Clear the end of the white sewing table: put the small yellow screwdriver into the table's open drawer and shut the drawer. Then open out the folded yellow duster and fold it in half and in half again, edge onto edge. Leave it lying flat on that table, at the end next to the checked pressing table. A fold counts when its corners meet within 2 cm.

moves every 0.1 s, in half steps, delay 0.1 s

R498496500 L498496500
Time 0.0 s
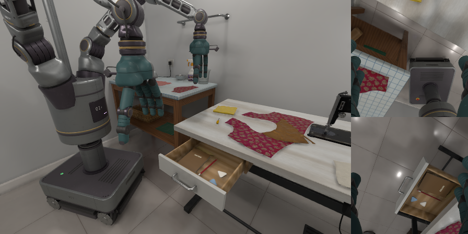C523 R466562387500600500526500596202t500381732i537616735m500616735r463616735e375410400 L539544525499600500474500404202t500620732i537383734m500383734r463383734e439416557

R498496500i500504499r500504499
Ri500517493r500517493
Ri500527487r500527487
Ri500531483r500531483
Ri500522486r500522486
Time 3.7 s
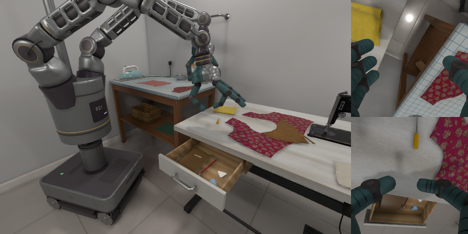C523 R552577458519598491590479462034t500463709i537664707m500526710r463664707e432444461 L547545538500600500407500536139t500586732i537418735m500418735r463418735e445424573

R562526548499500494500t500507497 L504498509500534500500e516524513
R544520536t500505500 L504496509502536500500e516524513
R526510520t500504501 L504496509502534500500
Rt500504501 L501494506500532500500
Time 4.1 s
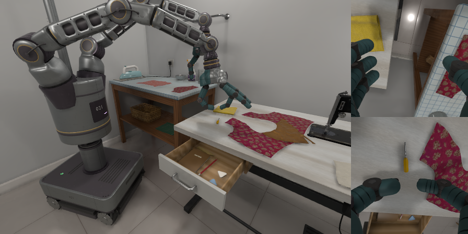C523 R561582465519598490590479463028t500469707i537664707m500526710r463664707e437459467 L549546540500600500417500556139t500586732i537418735m500418735r463418735e446426577

R500498498 L499496504500526500500
Rt500501500 L499496502500518500500
L500498500500508500500
R498494499502500500500
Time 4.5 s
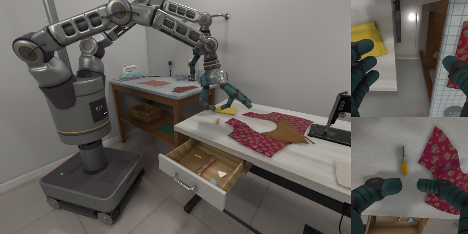C523 R561582465521597491590477463026t500471708i537664707m500526710r463664707e437458467 L549546541500600500426500568139t500586732i537418735m500418735r463418735e447427578

L498498500
hold
hold
hold
L498494499
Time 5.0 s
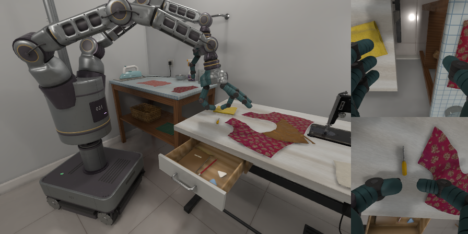C523 R561582465521597491590478463026t500471708i537664707m500526710r463664707e437458466 L549546541500600500426500567139t500586732i537418735m500418735r463418735e447428578

R495494497 L495492497
hold
R495494497
L496494499
hold
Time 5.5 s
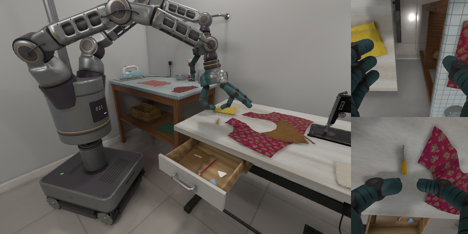C523 R561581465521597491590478463026t500471708i537664707m500526710r463664707e437457466 L549545541500600500426500567139t500586732i537418735m500418735r463418735e447427578

hold
R499508496
R501524496
R500542494500498500500
R504548493500496498500
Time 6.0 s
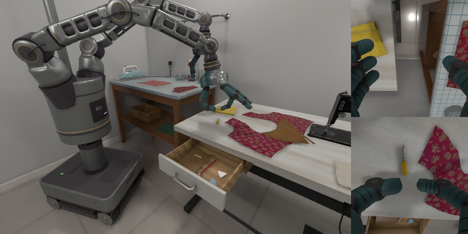C523 R561585465520598491590478463026t500471708i537664707m500526710r463664707e438462466 L549545541500600500426500567139t500586732i537418735m500418735r463418735e446427578

R503546495
R500540498
R498532499 L498496499
R497526497
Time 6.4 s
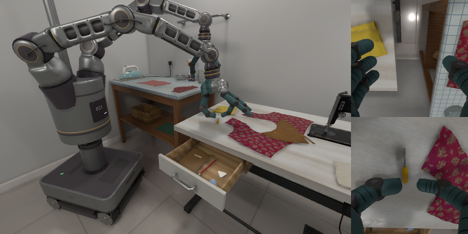C523 R562595464520598492591478465026t500471708i537664707m500526710r463664707e440468466 L549545541500600500426500567139t500586732i537418735m500418735r463418735e446427578

R498514499
R496504499
hold
hold
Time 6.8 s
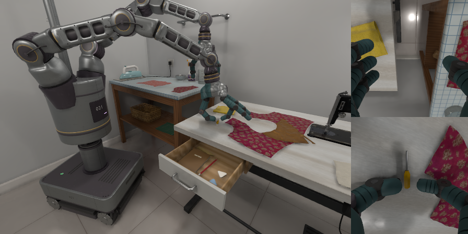C523 R562598464521597491591477465026t500471708i537664707m500526710r463664707e440469466 L549545541500600500426500567139t500586732i537418735m500418735r463418735e447427578

hold
hold
R498498499
R498502499
R498506499
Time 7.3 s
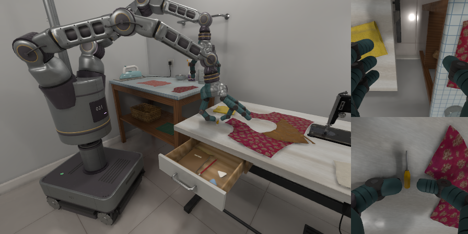C523 R562599464521597491591477465026t500471708i537664707m500526710r463664707e440469466 L549545541500600500426500567139t500586732i537418735m500418735r463418735e447427578

R496508499
R498508499
R498506499
R496496499
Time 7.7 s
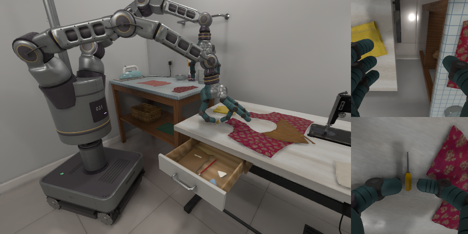C523 R562601464521597492591478465026t500471707i537664707m500526710r463664707e441471466 L549545541500600500426500567139t500586732i537418735m500418735r463418735e447427578

R496496499
Rt500500501
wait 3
Rt500501500m500499500
Rt500505500m500495500
hold
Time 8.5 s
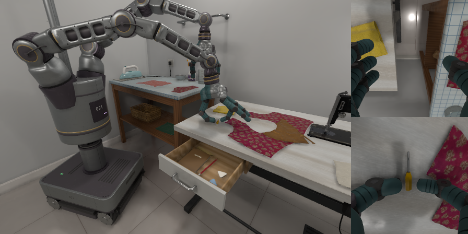C523 R562600464521597492591477465025t500472708i537664707m500525710r463664707e440470466 L549545541500600500426500567139t500586732i537418735m500418735r463418735e447427578

Rt500505500m500495500
Rt500504500m500495500
Rt500503500m500495500
Rt500504500m500495500
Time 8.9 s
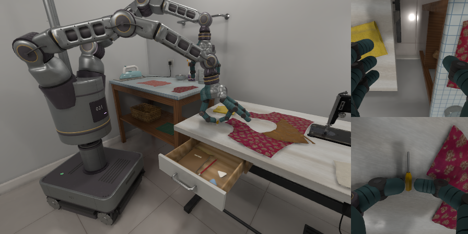C523 R562601464521597492591477465013t500477708i537664707m500519710r463664707e440470466 L549545541500600500426500567139t500586732i537418735m500418735r463418735e447427578

Rt500504500m500495500
Rt500504499m500495500
Rt500505499m500495500
R498496499t500500499m500499499
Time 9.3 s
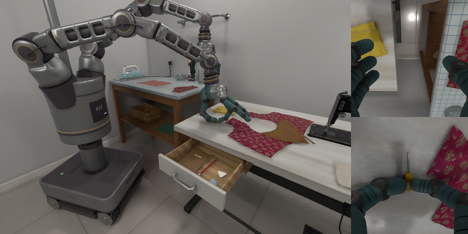C523 R562600464521597491591477465005t500481709i537664707m500514711r463664707e440470466 L549545541500600500426500567139t500586732i537418735m500418735r463418735e447427578

Rt500502498i500496504m500496497r500496504
R498498499t500503497i500490508m500493495r500490508
R498498499i500490508r500490508
R498500499t500504498i500490508r500490508
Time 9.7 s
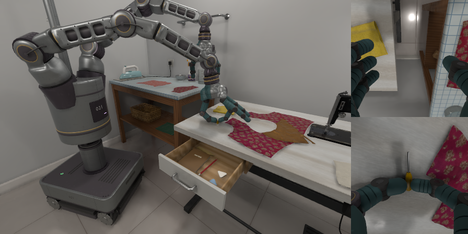C523 R562601464521597491591477465005t500480708i537657712m500514711r463657712e440470466 L549545541500600500426500567139t500586732i537418735m500418735r463418735e447427578

Ri500490507r500490507
Ri500489507r500489507
Ri500489507r500489507
Ri500489507r500489507
